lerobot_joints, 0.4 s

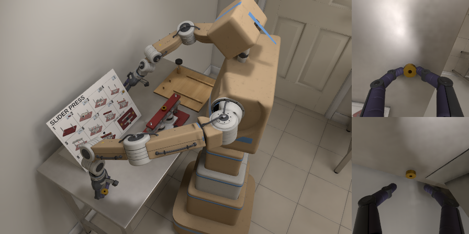R joints 81 10 -110 57 -35 -20 35, 630 -134 46, 62 11 -78, -18 98 0, 59, tips 0 -38 146, 0 38 147. L joints 85 34 -119 45 -63 19 16, 473 448 5, 0 0 -100, 1 100 0, 24, tips 0 20 145, 0 -21 146. Torso joints 571. Base. Camera 3 922 1200, 19 -62 -76, -96 -29 0
{"right_j1.pos": 81.5, "right_j2.pos": 9.9, "right_j3.pos": -110.2, "right_j4.pos": 57.2, "right_j5.pos": -35.3, "right_j6.pos": -20.4, "right_j7.pos": 34.7, "right_grip.pos": 47, "right_thumb_x.pos": 0.0, "right_thumb_y.pos": -38.5, "right_thumb_z.pos": 145.8, "right_index_x.pos": 0.0, "right_index_y.pos": 37.6, "right_index_z.pos": 146.5, "left_j1.pos": 85.3, "left_j2.pos": 34.0, "left_j3.pos": -119.0, "left_j4.pos": 44.9, "left_j5.pos": -62.9, "left_j6.pos": 18.5, "left_j7.pos": 15.8, "left_grip.pos": 19, "left_thumb_x.pos": 0.0, "left_thumb_y.pos": 19.5, "left_thumb_z.pos": 145.4, "left_index_x.pos": 0.0, "left_index_y.pos": -20.6, "left_index_z.pos": 146.4, "t1.pos": 570.9, "forward.pos": 0.0, "left.pos": 0.0, "turn_left.pos": 0.0}

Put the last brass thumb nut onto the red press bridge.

{"right_j1.pos": 79.8, "right_j2.pos": 8.4, "right_j3.pos": -110.4, "right_j4.pos": 54.2, "right_j5.pos": -33.8, "right_j6.pos": -20.7, "right_j7.pos": 34.3, "right_grip.pos": 47, "right_thumb_x.pos": 0.0, "right_thumb_y.pos": -38.7, "right_thumb_z.pos": 145.8, "right_index_x.pos": 0.0, "right_index_y.pos": 37.9, "right_index_z.pos": 146.6, "left_j1.pos": 85.3, "left_j2.pos": 33.9, "left_j3.pos": -119.0, "left_j4.pos": 44.8, "left_j5.pos": -63.0, "left_j6.pos": 18.6, "left_j7.pos": 15.8, "left_grip.pos": 7, "left_thumb_x.pos": 0.0, "left_thumb_y.pos": 5.2, "left_thumb_z.pos": 139.8, "left_index_x.pos": 0.0, "left_index_y.pos": 1.6, "left_index_z.pos": 137.7, "t1.pos": 571.0, "forward.pos": 0.0, "left.pos": 0.0, "turn_left.pos": 0.0}
